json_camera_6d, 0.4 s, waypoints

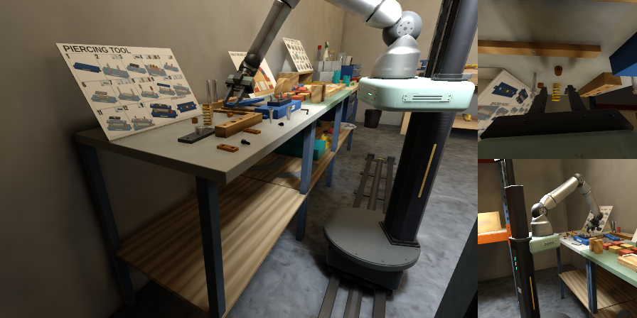R -32 -228 934, -39 85 -36, 89 24 -39, 40. Base. Camera 1020, -3 -93 -38
{"arm": {"position": [-0.032, -0.228, 0.934], "rotation": [0.246, 0.475, 0.845, 0.887, 0.242, -0.394], "gripper": 0.040}, "base": [0.000, 0.000, 0.000]}

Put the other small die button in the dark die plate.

{"arm": {"position": [-0.030, -0.229, 0.934], "rotation": [0.323, 0.567, 0.758, 0.847, 0.183, -0.499], "gripper": 0.040}, "base": [0.000, 0.000, 0.000]}
